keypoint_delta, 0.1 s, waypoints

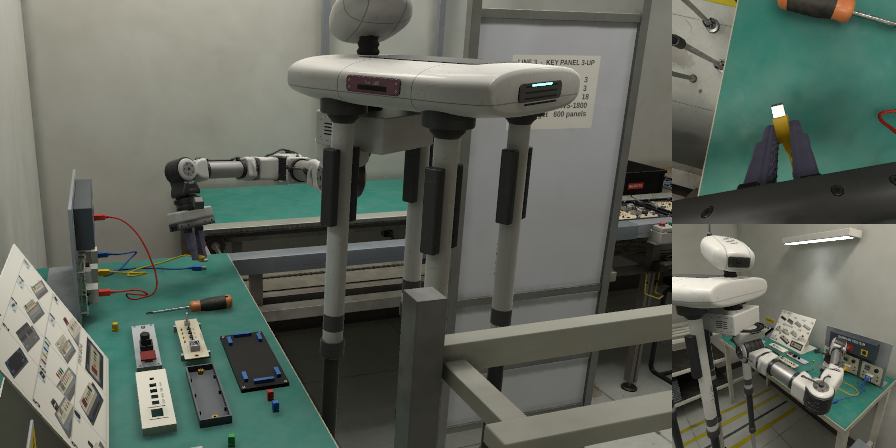R -344 593 1682, 22 95 -22, -71 0 -71, 14. Base. Camera 677, 1 28 96, 100 -3 0

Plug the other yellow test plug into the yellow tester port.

R475478532466499463476499498 B500500501
